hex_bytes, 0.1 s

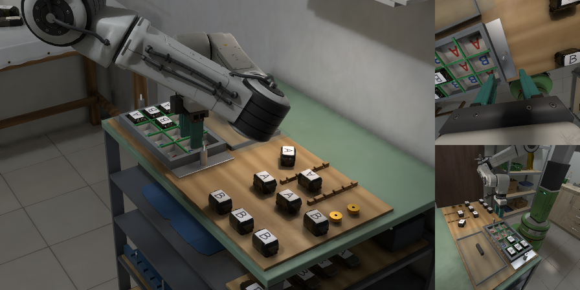R -56 766 1301, 0 100 0, 44 0 -90, 49. Base. Camera 871, 0 52 86, 100 -1 0

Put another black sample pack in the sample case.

8058637FF7FF8008C5799800800800
